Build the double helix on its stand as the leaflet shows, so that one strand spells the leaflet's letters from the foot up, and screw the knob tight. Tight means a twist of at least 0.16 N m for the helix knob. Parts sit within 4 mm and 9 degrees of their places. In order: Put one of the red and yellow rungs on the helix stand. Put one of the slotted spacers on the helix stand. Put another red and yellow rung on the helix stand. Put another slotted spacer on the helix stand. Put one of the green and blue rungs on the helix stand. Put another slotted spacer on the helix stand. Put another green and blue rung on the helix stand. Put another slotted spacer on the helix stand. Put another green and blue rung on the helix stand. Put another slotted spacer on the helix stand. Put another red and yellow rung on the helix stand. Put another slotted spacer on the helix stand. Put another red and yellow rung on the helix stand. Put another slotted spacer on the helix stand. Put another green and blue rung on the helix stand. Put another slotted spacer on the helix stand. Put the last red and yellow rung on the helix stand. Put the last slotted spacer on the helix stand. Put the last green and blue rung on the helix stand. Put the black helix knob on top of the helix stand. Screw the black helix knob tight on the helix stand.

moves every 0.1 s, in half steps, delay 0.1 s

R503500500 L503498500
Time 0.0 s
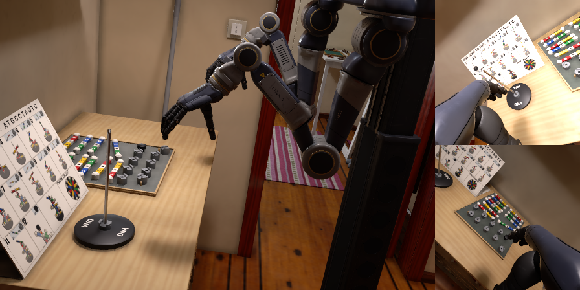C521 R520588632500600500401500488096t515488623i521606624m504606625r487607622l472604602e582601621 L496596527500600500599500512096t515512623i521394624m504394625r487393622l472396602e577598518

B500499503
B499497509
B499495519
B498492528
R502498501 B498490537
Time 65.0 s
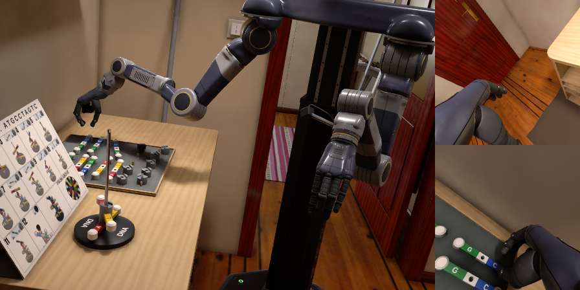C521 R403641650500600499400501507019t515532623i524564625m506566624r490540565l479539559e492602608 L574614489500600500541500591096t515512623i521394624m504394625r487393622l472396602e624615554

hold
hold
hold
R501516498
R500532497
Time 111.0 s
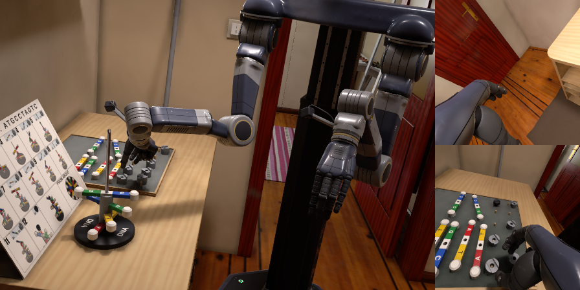C521 R453642578466593516541500591039t515520624i524574625m507574625r490541566l479539560e528608577 L574614489500600500541500591096t515512623i521394624m504394625r487393622l472396602e624615554

R484528510e496492486
R482538509e492492491
R484544507
R489540507
R496532505
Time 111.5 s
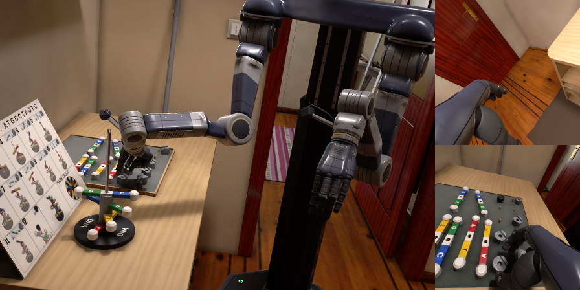C521 R449650579466593516541500591039t515520624i524574625m507574625r490541566l479539560e526607576 L574614489500600500541500591096t515512623i521394624m504394625r487393622l472396602e624615554

R500524503
R502518501
R504510501
hold
R502498501
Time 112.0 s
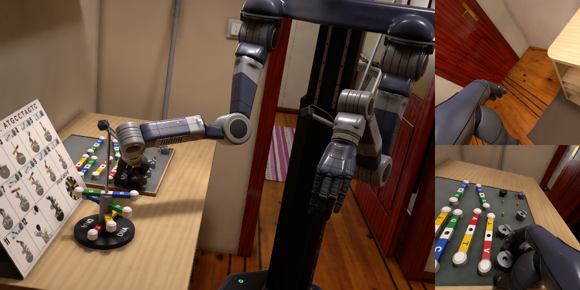C521 R448657580466593516541500591039t515520624i524574625m507574625r490541566l479539560e526607576 L574614489500600500541500591096t515512623i521394624m504394625r487393622l472396602e624615554

hold
Rt500505500i500496500m500495500
hold
Ri500496500m500495500
Rt500504500i500496500m500495500
Rt500503500i500496500m500495500
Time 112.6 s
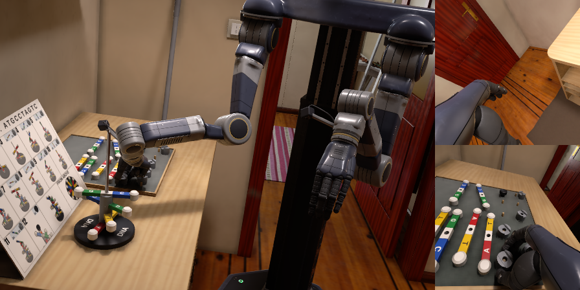C521 R448657580466593515541500591031t515524624i524571625m507569625r490541566l479539560e526607576 L574614489500600500541500591096t515512623i521394624m504394625r487393622l472396602e624615554

Rt500503500i500496500m500495500
Rt500499500i500496500m500500499
Rt500501500i500501500m499499499
Rt500506499i500499500m499496499r500500499l500500499
Rt501512497i499497499m499493498r500500497l500500497
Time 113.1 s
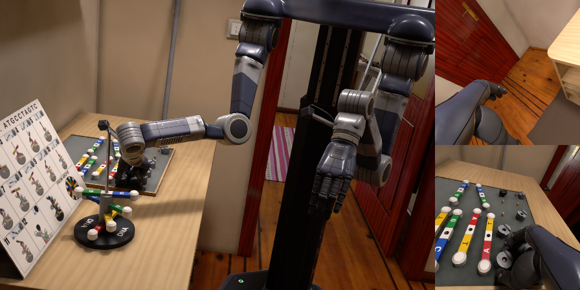C521 R448657580466593515541500591027t515524624i524567625m507567625r490541566l479539560e526607576 L574614489500600500541500591096t515512623i521394624m504394625r487393622l472396602e624615554

Ri499496499
Ri499495499m500494498r500500497
Rt500510498r500500497l501501498
Rl501501498
Rr499500497l501501498
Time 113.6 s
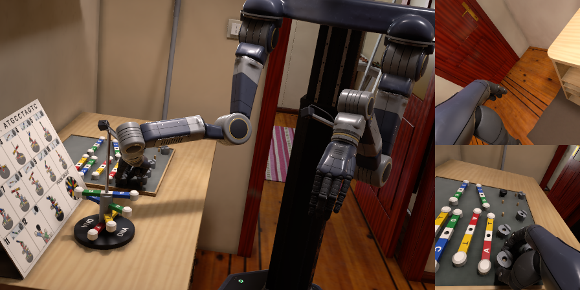C521 R448657580466593515541500591024t516527624i523567625m506565625r491541563l479540556e526607576 L574614489500600500541500591096t515512623i521394624m504394625r487393622l472396602e624615554

Rr499500497l500500498
hold
R502488501r500501497l500500498
R502468501
R502442494500498500500
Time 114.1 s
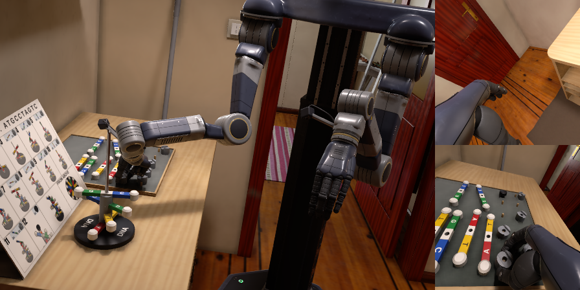C521 R448655580466593515541500591024t515527624i523567625m506565625r490541558l479540553e526607576 L574614489500600500541500591096t515512623i521394624m504394625r487393622l472396602e624615554

R503420484500492500500r500501498l500501499
R505410473500478500500
R505414460500458500500t500512497i500494498m500493497r500501499l500501499
R504420454500444500500t500513496m500492497r500501499
R507424454502440501500t500514496
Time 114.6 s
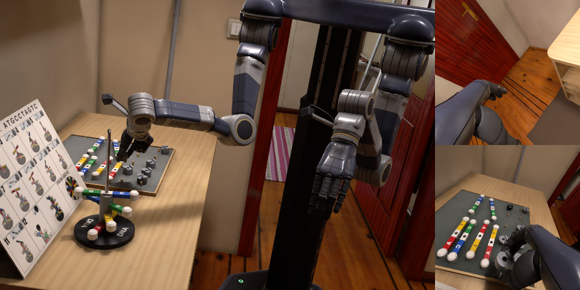C521 R448635573464593508524501597024t515527624i524566625m506565625r490542556l478542551e528607575 L574614489500600500541500591096t515512623i521394624m504394625r487393622l472396602e624615554

R506426453502440501500
R504428454500440500500i499494499
R504428454500440500500
R503428453500442500500
R503428453500442500500
